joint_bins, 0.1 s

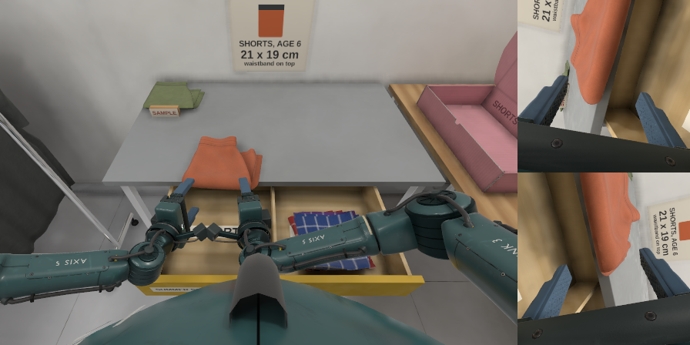R joints 56 12 -111 93 -24 -78 22, 488 37 804, 94 18 -29, 30 2 96, 80. L joints 43 50 -96 109 -41 -57 23, 486 171 804, 94 -18 -30, -30 0 -95, 80. Torso joints 391. Base. Head 0 48. Camera 108 0 1317, 67 0 -74, 0 -100 0

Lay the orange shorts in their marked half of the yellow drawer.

128 127 128 124 126 131 129 186 128 126 129 124 126 129 130 185 128 128 128 128 128 128
